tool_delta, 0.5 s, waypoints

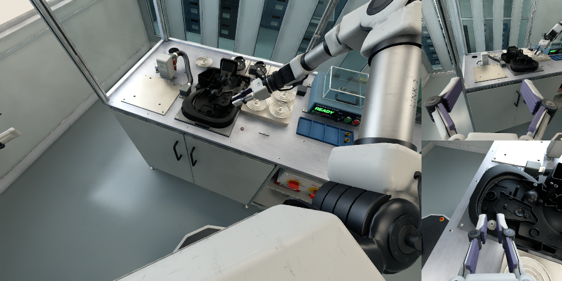R 109 547 541, -78 62 3, 4 0 100, 16. L -549 387 308, 60 7 80, 80 6 -60, 96. Camera 1516, 0 85 53, 100 0 0

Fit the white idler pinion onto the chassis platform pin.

R516531530500501499484 L500500500500500500500
